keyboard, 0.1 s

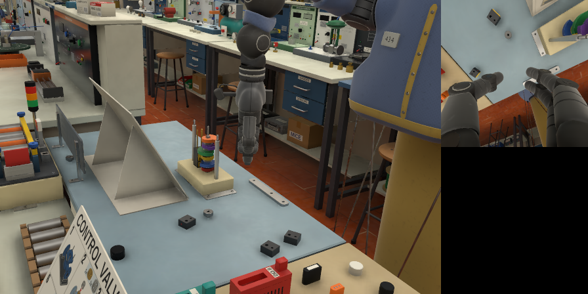R 79 390 971, 1 100 1, 7 -1 100, 44, tips 0 -34 176, 15 32 178, -15 33 178. Base. Camera 567, 1 37 93, 100 -3 0

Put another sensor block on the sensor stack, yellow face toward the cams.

> d6 f13 s21 q7
